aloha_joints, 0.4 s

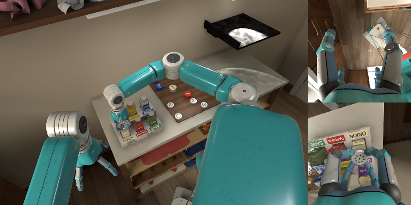R joints 86 41 -78 80 -88 84 -115, 533 -159 878, 0 -1 -100, 99 -16 0, 33, tips 0 -23 123, 23 0 123, 0 23 123, -23 0 123. L joints 111 50 -76 93 -65 97 -22, 445 126 1088, 0 0 -100, 0 -100 0, 126, tips 0 73 123, 73 0 123, 0 -73 123, -73 0 123. Torso joints 383. Base. Camera 153 285 1659, 28 -60 -75, -93 -36 -5
[1.937, 0.868, -1.326, 1.618, -1.137, 1.686, -0.380, 1.00, 0.000, 0.073, 0.123, 0.073, 0.000, 0.123, 0.000, -0.073, 0.123, -0.073, 0.000, 0.123, 1.509, 0.722, -1.363, 1.402, -1.535, 1.473, -2.007, 0.26, 0.000, -0.023, 0.123, 0.023, 0.000, 0.123, 0.000, 0.023, 0.123, -0.023, 0.000, 0.123, 0.383, 0.000, 0.000, 0.000]

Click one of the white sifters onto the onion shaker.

[1.937, 0.867, -1.326, 1.615, -1.138, 1.686, -0.381, 1.00, 0.000, 0.073, 0.123, 0.073, 0.000, 0.123, 0.000, -0.073, 0.123, -0.073, 0.000, 0.123, 1.500, 0.718, -1.367, 1.397, -1.541, 1.465, -2.010, 0.13, 0.000, 0.011, 0.098, -0.021, -0.001, 0.085, 0.000, -0.021, 0.084, 0.021, -0.001, 0.084, 0.383, 0.000, 0.000, 0.000]
